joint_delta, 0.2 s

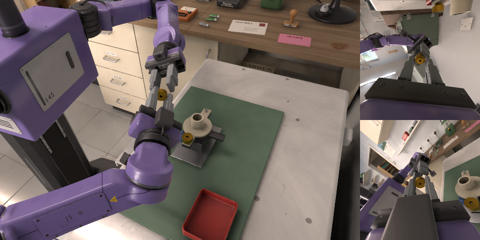R joints 83 51 99 92 152 78 107, 487 -57 197, -29 96 0, 78 24 -58, 26. L joints 83 57 98 123 143 9 103, 476 -22 198, 30 -96 0, 91 28 31, 32. Torso joints 630. Camera 704 -459 582, -28 64 -71, 94 35 -5

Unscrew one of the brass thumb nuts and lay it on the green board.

R500501501501501500500474 L574583450546461535559500
